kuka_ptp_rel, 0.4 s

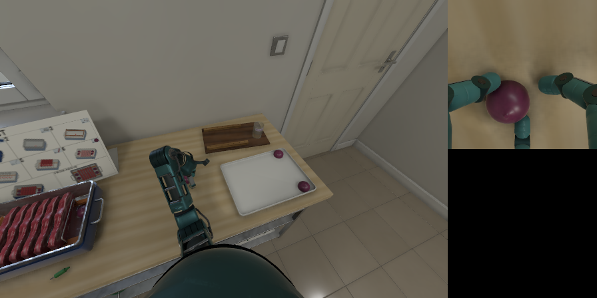R joints -28 28 105 -32 -105 -144, 497 159 15, -2 -1 -100, -90 43 1, 50, tips 0 -35 152, 24 14 150, -31 18 152. Torso joints 545. Base. Head 0 47. Camera 109 0 640, 68 0 -73, 0 -100 0

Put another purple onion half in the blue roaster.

PTP_REL {A1 0.03, A2 0.46, A3 0.53, A4 -0.13, A5 -0.79, A6 -0.55}
GRIP(30.4)
SET_thumb({thumb_x 0.0, thumb_y 1.7, thumb_z -0.1})
SET_index({index_x -1.9, index_y -0.7, index_z 0.7})
SET_middle({middle_x 0.8, middle_y -0.5, middle_z -0.2})
